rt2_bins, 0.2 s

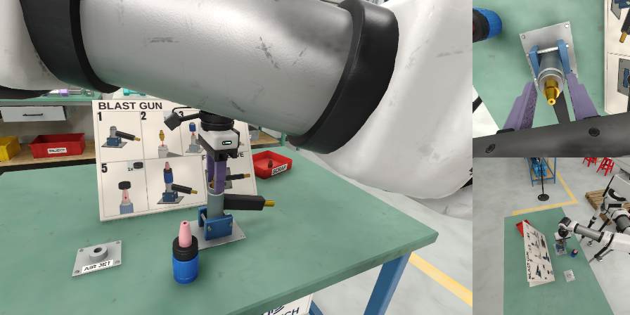R 629 47 134, 0 -1 -100, 100 -9 0, 39. Base. Camera 218 242 373, 80 -47 -37, -49 -87 6

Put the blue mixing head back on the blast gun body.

0 128 128 128 128 128 128 156 128 128 128
